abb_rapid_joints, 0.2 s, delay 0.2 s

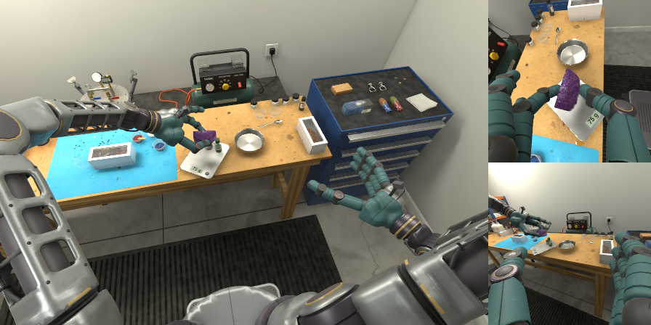R joints 73 32 -1 134 82 79 -88, 468 -441 1171, 91 40 -9, 39 -91 -13, 202, tips 0 -119 232, 37 116 235, 0 116 235, -37 116 235. L joints 17 54 17 87 23 33 -24, 828 14 1065, 21 -69 -70, -98 -15 -15, 38, tips 0 36 231, 37 -125 232, 0 -30 234, -37 -124 232. Torso joints 240. Camera 44 -16 1935, 57 -11 -82, -20 -98 0
T_ROB_R: MoveAbsJ [73.1,32.5,-1.1,134.0,82.5,79.3,-87.6], vmax, fine, tool0;
T_ROB_R: g_MoveTo 201.7;
T_ROB_R: Set_thumb [0.0,-119.0,232.1];
T_ROB_R: Set_index [36.8,116.3,234.7];
T_ROB_R: Set_middle [0.0,116.3,234.7];
T_ROB_R: Set_ring [-36.8,116.3,234.7];
T_ROB_L: MoveAbsJ [17.1,54.1,16.6,86.6,23.0,33.1,-24.3], vmax, fine, tool0;
T_ROB_L: g_MoveTo 37.8;
T_ROB_L: Set_thumb [0.0,36.1,231.5];
T_ROB_L: Set_index [36.8,-124.6,232.2];
T_ROB_L: Set_middle [0.0,-30.0,233.9];
T_ROB_L: Set_ring [-36.8,-124.1,231.7];
Set_torso [239.9];

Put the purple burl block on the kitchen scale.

T_ROB_R: MoveAbsJ [73.1,32.4,-1.1,134.1,82.6,79.2,-87.8], vmax, fine, tool0;
T_ROB_L: MoveAbsJ [21.3,60.5,16.7,83.1,21.5,34.0,-29.6], vmax, fine, tool0;
T_ROB_L: g_MoveTo 23.2;
T_ROB_L: Set_thumb [0.0,25.1,227.8];
T_ROB_L: Set_index [36.9,-124.5,232.2];
T_ROB_L: Set_middle [0.0,-12.9,228.7];
T_ROB_L: Set_ring [-36.9,-124.1,231.7];
